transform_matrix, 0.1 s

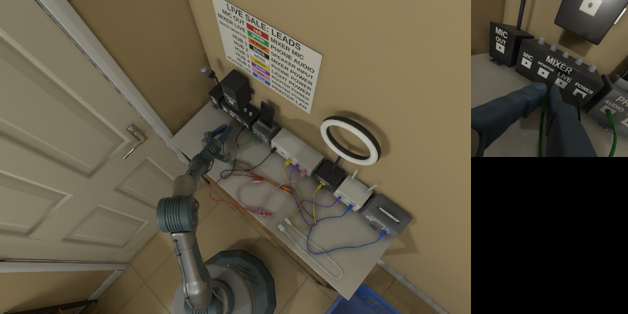R 733 274 896, 96 -3 -28, 0 -99 12, 7. Base. Camera 273 -177 2046, 27 28 -92, 45 -88 -14
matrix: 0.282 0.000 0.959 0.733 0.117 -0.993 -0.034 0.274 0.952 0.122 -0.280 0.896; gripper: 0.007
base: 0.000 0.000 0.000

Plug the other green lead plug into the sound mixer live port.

matrix: 0.304 -0.137 0.943 0.733 0.080 -0.982 -0.169 0.266 0.949 0.127 -0.288 0.902; gripper: 0.000
